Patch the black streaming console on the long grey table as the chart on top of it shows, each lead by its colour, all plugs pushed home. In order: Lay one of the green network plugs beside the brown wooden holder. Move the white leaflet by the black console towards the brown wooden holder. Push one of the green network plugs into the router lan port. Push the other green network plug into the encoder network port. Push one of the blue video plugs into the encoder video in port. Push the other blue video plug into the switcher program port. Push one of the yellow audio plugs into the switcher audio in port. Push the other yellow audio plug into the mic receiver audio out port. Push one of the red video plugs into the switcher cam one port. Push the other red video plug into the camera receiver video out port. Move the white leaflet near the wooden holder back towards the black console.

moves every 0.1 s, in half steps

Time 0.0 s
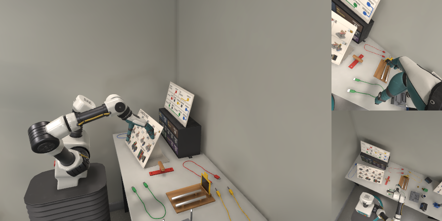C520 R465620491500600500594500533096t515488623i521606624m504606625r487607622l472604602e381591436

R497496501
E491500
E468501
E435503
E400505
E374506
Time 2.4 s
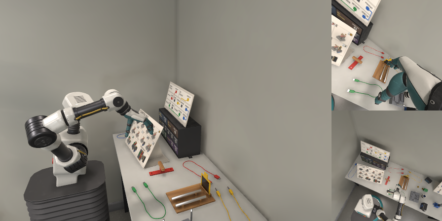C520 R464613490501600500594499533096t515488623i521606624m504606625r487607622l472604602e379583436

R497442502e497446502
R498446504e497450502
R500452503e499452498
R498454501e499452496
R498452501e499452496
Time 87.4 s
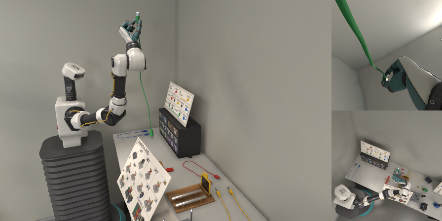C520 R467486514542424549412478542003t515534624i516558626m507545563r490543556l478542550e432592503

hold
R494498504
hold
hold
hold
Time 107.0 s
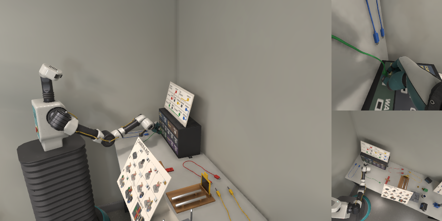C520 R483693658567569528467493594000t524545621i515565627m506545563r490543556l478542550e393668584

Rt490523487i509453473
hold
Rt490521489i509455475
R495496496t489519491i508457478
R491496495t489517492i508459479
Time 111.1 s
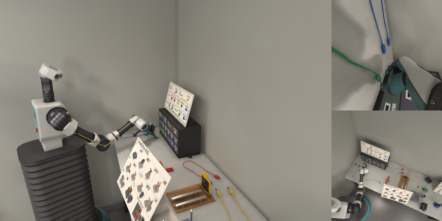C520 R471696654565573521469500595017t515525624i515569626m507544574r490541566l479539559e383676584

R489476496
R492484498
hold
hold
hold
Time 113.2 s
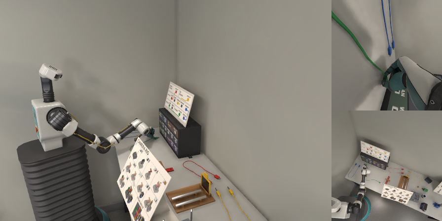C520 R471703652561573530458498591003t514534625i515561627m507544575r490540566l479539560e386678579

Rt501506498i501494498m500500499l500500499
Rt502514495i502487495m500500497r500501498l500500498
Rt502517493i502484493r500500497l501500497
Rt502510496i502490496m500500497r500500497
Rm500500497r500500497l501501497
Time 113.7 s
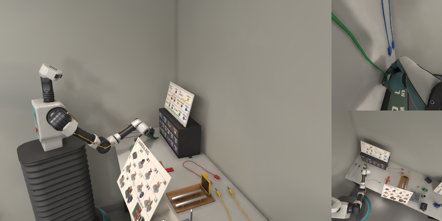C520 R471703652561573530458498591002t515535624i516560625m507544571r490540563l479539557e386678579

Rm500500497r500500497
Rt501510497i501491497m500500497r500500497l500500498
Rm500500497r500500497l500500498
R497494501t501512496i501489496m500500497l500500498
R497486501i502488496m500500497r500501498l500501498
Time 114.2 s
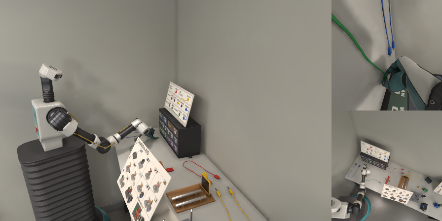C520 R471703652561573530458498591002t515535624i516560625m507544566r490540559l479540553e386678579

R497474501501502498500t502513496m500500497r500501498l500501498
R499464504501504496500m500500497
R500460506502508492500m500501498r499501499l500501499
R503458509504514489500
R503462509504516487500
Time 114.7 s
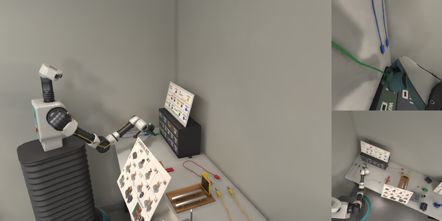C520 R472694653568569527465498594002t515535624i516560625m507545563r490541557l478542551e384678581

R501472509506514489500r500502499
R500482506502508492500
R499490502501504496500
hold
hold
hold
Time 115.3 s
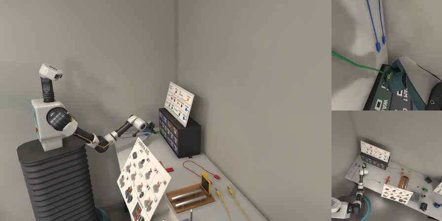C520 R473691654572565525470497595002t515535624i516560625m507545563r490543556l478542551e381678583

R501500503
R506504502500498500500
R513508504
R517508506500498500500
R517506506500498500500
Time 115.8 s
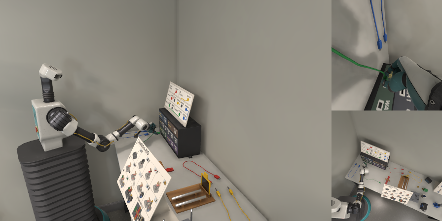C520 R476694655571565525469497595002t515535624i516560625m507545563r490543556l478542551e384677583

R514502502
R510498503
R507496504
R505496504
R503496503
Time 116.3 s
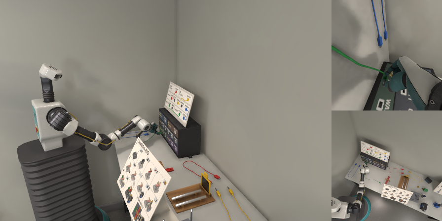C520 R479694656571565526468497595002t515535624i516560625m507545563r490543556l478542551e387674583

hold
hold
hold
R498496499
R500496500
hold
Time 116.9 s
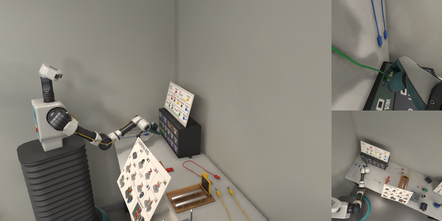C520 R479694656571565526468497595002t515535624i516560625m507545563r490543556l478542551e387674583

hold
hold
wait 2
R502498501500498500500
R506498502500496500500
R508496502500494500500t502514496i502487496
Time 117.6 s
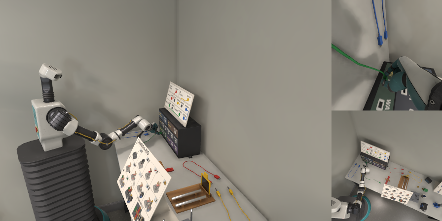C520 R480694656570566527466497594002t516535624i516560625m507545563r490543556l478542551e388673583

R510494503500494500500t501517494i502484494
Rt501519493i503482493
Rt501521492i504479492
R502496501t501523490i504477490
Rt502526489i504474488
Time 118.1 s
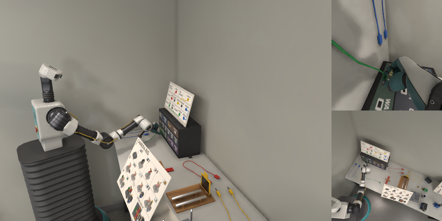C520 R481694657570566529464497593001t517536624i520560626m507545563r490543556l478542551e390671583

Rt502530486i502470485
Rt503536481i504464479
R502496501501500498500t505537480
R504496501501498498500i508464479
R508496502501496498500
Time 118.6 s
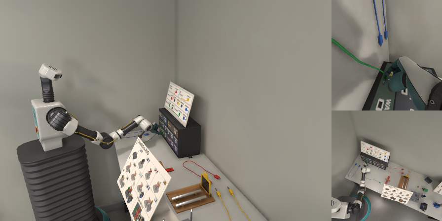C520 R481694657569566530463497593001t516537624i516560625m507545563r490543556l478542551e390671582

R511494504
R513494504501498498500
R517494506501498498500
R517496506
hold
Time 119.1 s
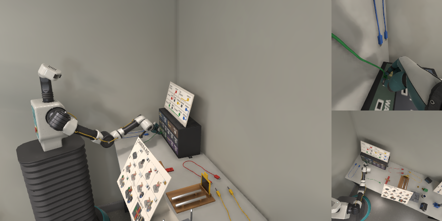C520 R482694657568566531461497592000t518538623i516560625m507545563r490543556l478542551e392669583

R516496503
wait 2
R516494503
hold
R518494504
hold
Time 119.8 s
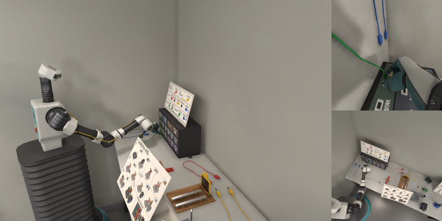C520 R482694657568566531461497592000t518538623i516561625m507545563r490543556l478542551e393669583

hold
hold
hold
R518494504
hold
hold
hold
R518492504
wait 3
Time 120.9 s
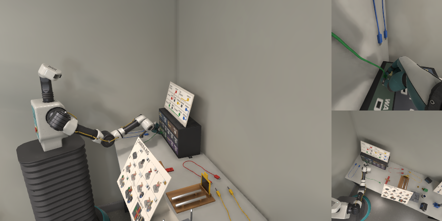C520 R483694657568566531461497592000t519538623i516561625m507545563r490543556l478542551e393668583

hold
R504494499501504498500
R499494497501506498500
R494494498501508498500
R490492497501508498500
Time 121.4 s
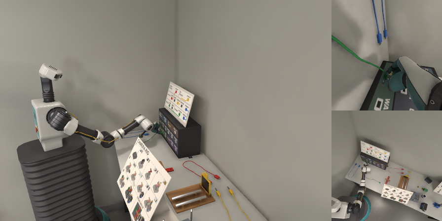C520 R483694657569566529463497593000t518538623i515561625m507545563r490543556l478542551e392670583

R490492497
hold
R492494498
R492494498
R496494499
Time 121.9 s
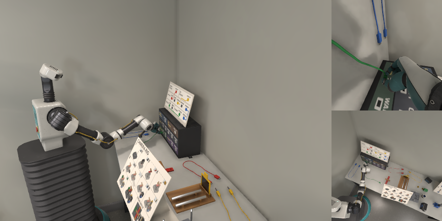C520 R482694657570565528465497594000t516538623i515561625m507545563r490543556l478542551e390671583

Rt506536480
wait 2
Rt505531485i507467484
Rt502514495i503485495
Rt500499500i500501500
Rt500497500i500503500
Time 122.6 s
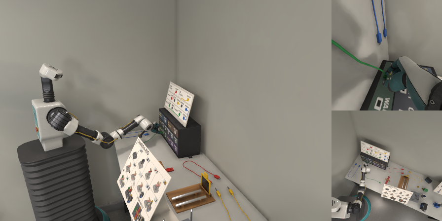C520 R482693657570565528465497594002t516537624i516562626m507545563r490543556l478542551e390671583

R496496501t500496500i499504500
Rt499488500i499508499m500498503r500498503l500499501
Rt499490500m500498505r500497504l501498505
Rt499493501i500502500m499499509r500498506l500499504
Rm499500506l500499502
